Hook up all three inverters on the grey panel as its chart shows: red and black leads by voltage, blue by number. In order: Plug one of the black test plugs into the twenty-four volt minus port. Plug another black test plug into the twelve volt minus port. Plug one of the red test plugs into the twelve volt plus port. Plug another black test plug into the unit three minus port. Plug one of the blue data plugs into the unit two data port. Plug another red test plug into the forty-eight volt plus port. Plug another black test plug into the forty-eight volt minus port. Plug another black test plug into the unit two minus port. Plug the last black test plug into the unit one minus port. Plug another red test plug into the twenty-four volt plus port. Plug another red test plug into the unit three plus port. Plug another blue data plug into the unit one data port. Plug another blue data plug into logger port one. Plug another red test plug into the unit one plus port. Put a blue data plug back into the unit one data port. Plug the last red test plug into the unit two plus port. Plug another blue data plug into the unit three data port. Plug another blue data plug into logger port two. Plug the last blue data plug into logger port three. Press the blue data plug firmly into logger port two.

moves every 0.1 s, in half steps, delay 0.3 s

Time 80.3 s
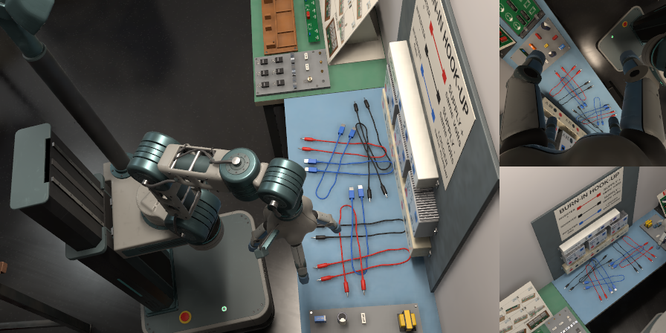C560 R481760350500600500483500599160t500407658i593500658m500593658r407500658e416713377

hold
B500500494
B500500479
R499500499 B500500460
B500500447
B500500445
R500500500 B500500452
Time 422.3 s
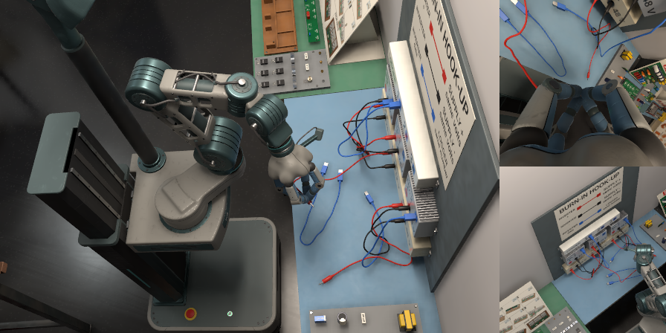C560 R488781392529590468488470405003t500486654i509500652m500508652r487500654e399720432

R506478638495452487500t500522485i472500477m500472477r533500474
R508480637494452486500t500517489i479500484m500479484r526500481
R516490634492456488500t500512493i485500490m500485490r520500487
R527504628494464486500t500511494i487500492m500487492r518500489
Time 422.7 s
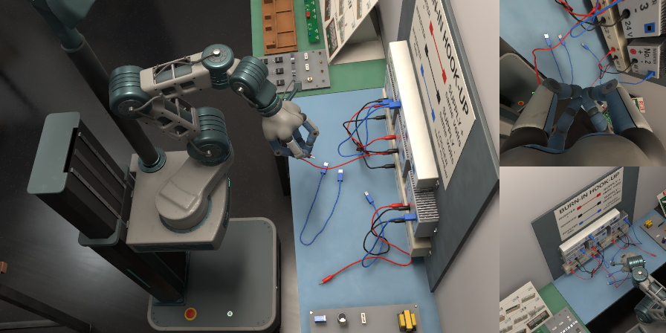C560 R489774420544587478520466408003t500486654i509500652m500508652r487500654e391720427

R542520620497470486500t500514492i483500488m500482488r522500485
R555534612498476487500t500516490i478500484m500478484r526500482
R564544602499480489500t500519488i475500481m500475481r529500478
R571548592501484490500t500522486i472500477m500471477r533500474
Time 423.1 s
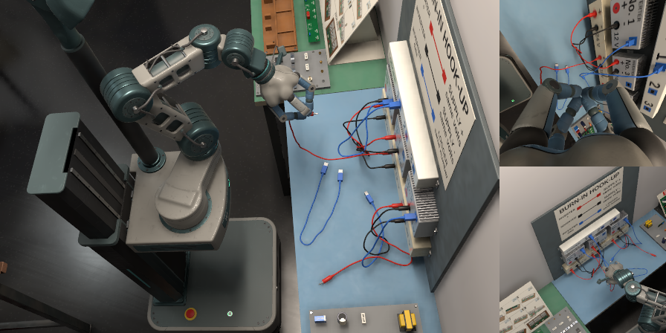C560 R493773445556582486540459418004t500486654i509500652m500509652r487500654e393717426

R578550569502490491500t500523484i470500475m500470475r534500472
R587554541504498498500
R594554515506502503500
R596552498504504504500
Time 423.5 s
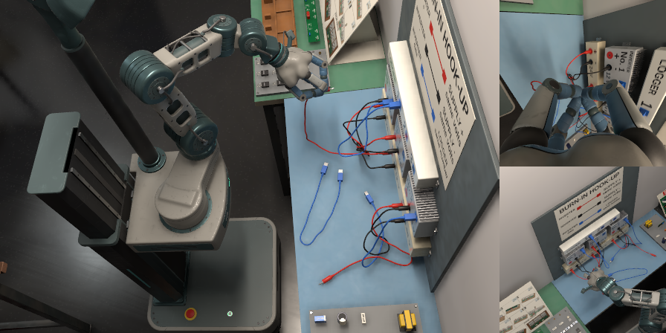C560 R505781467563577493548454425003t500486654i509500652m500508652r487500654e408713434

R589544492503502503500
R578534492501496499500
R561522493500492497500
R541510494498492496500
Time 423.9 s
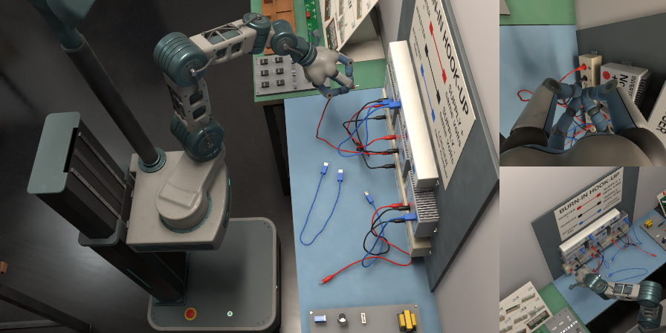C560 R526793473562578494548456424003t500486654i509500652m500508652r487500654e431714445

R524502495498494496500t500522485i472500477m500472477r533500474
Rt500517489i479500484m500479484r526500481
R503500497t500512494i486500491m500486491r519500488
Rt500508496i491500495m500491495r513500492
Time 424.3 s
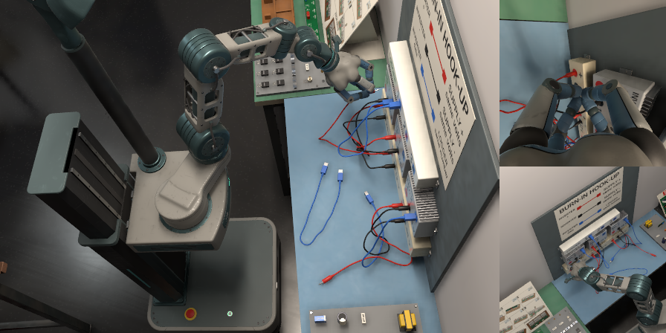C560 R537797472564577497551455427003t500486654i509500652m500508652r487500654e438716446

hold
Rm500490494
hold
hold
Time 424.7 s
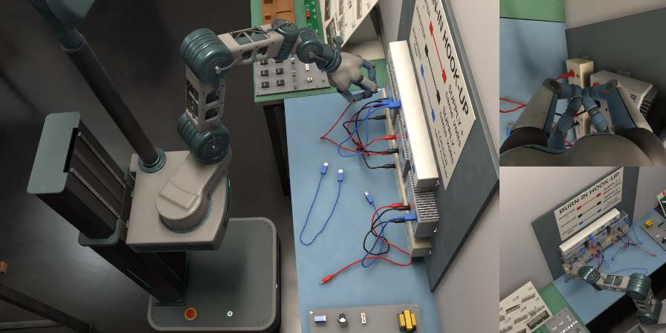C560 R538797472564577497551454427004t500486654i510500653m500509653r487500654e439716446

R504498498500496506500
R508494500502494510500
R511494499502494507500t500509495i488500492m500488492r516500491
R510496501502496504500t500508496i490500494m500490494r513500492
R509500502500498503500
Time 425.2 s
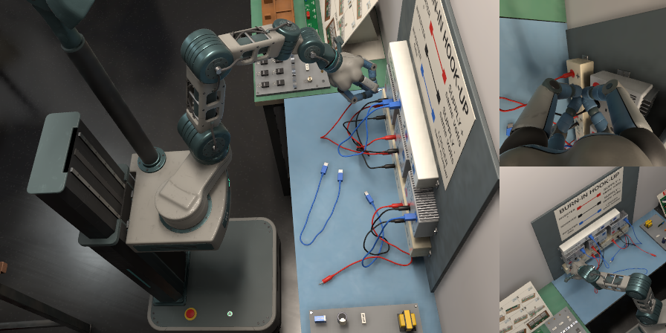C560 R538797472562579499554456428004t500486654i510500653m500509653r487500654e440716445

R508500500
R507498498499500507500
R506494500501500514500
R507494498501500517500
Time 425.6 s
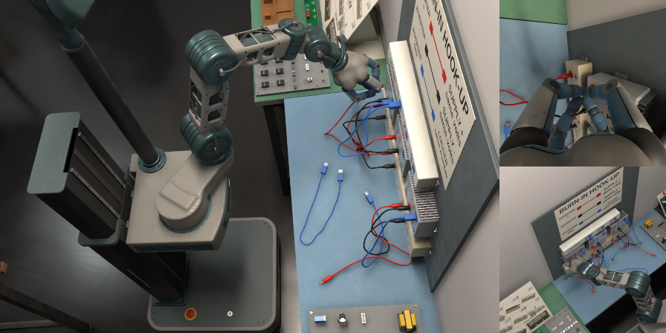C560 R540796472560580500557458429004t500486654i510500653m500509653r487500654e442716445

R506494500501500514500t500509495i488500492m500488492r515500491
R506490500500500508500t500512493i484500489m500483489r520500487
R506486500t500515491i480500486m500480486r524500484
Rt500518489i476500482m500476482r528500480
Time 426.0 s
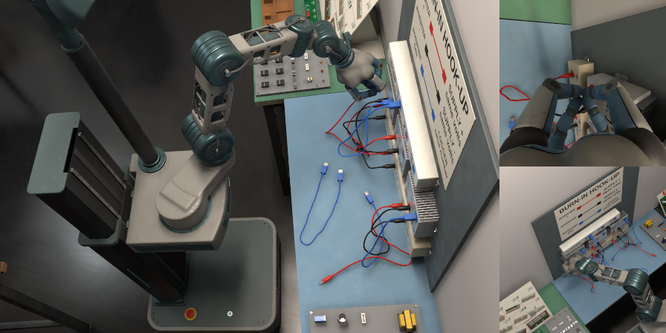C560 R541795472551586500561464429004t500486654i510500653m500509653r487500654e446717444

R504496498t500521486i473500478m500473478r531500476
Rt500523484i470500475m500470474r534500472
R506500500
R504500501501500496500
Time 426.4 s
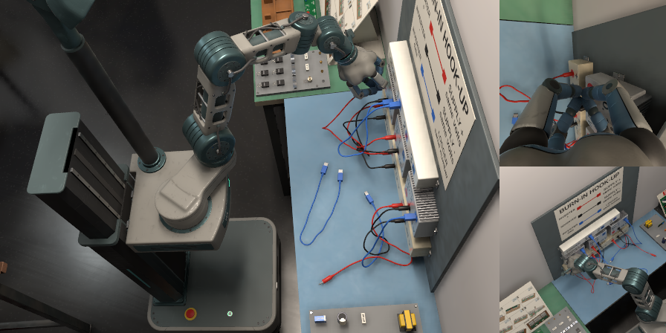C560 R541794472550587500561465429003t500486654i509500652m500508652r487500654e446717444

R504498501500500492500
R504498501499500489500
R503498500499500489500
R503496500501500490500
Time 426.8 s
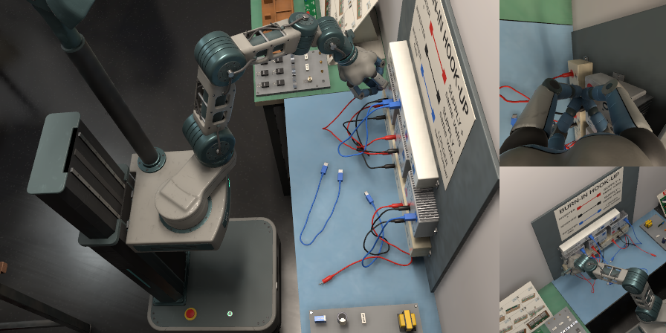C560 R542794472551586500561464429003t500486654i509500652m500508652r487500654e446717444

R503496500501500490500
hold
hold
R504498498500500497500
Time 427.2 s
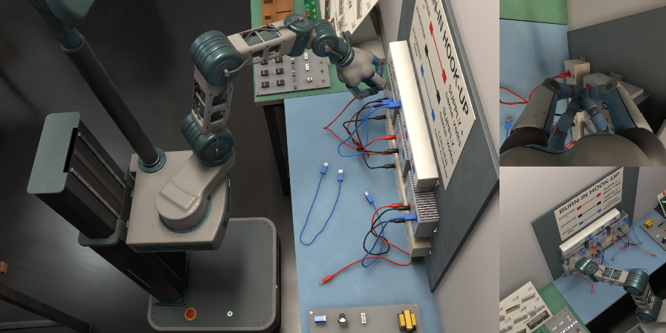C560 R542794472557582500558460429003t500486654i509500652m500508652r487500654e444716444

hold
hold
hold
hold
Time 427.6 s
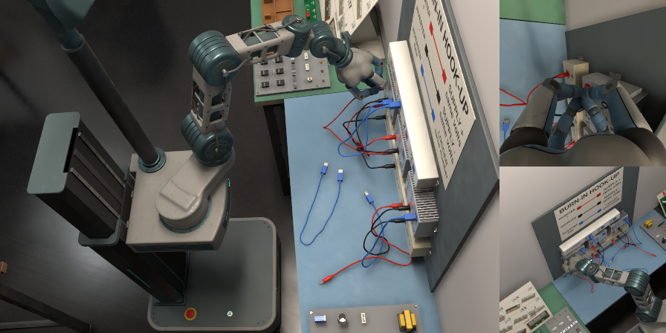C560 R542794472558581500558459430003t500486654i509500652m500508652r488500654e443716444

hold
hold
hold
hold
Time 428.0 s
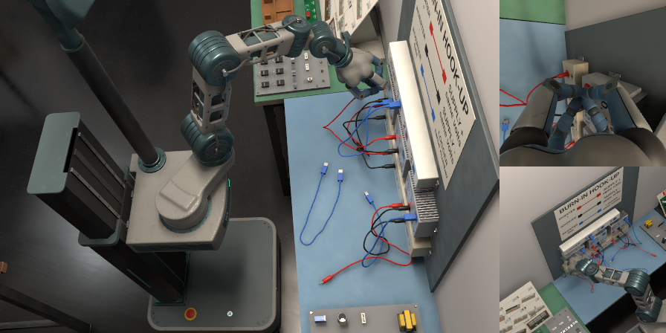C560 R542794472558581500558459430003t500486654i509500652m500508652r488500653e443716444

hold
hold
hold
hold
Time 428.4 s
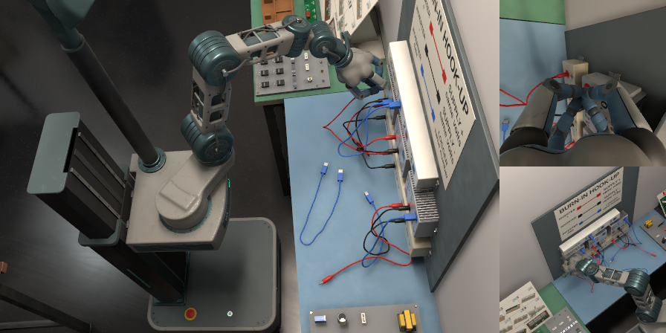C560 R542794472558581500558459430003t500486654i509500652m500508652r488500653e443716444

hold
hold
hold
R504500498
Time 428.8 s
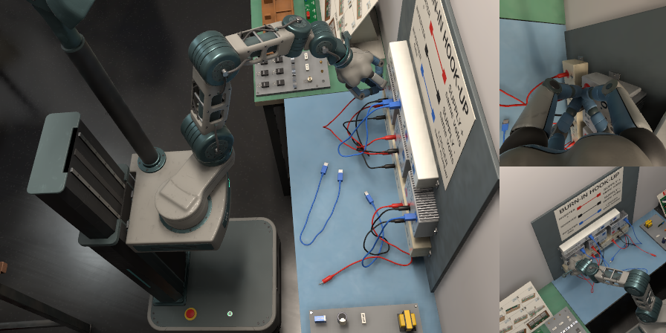C560 R542794472558581500558459430003t500486654i509500652m500508652r488500653e443716444

hold
R506500500
R507498501t500522485i471500476m500471476r532500474
Rt500515490i479500485m500480485r524500483
R506500500t500502499i498500499m500499499r505500497
Rt500492503i513500505m500513505r490500504
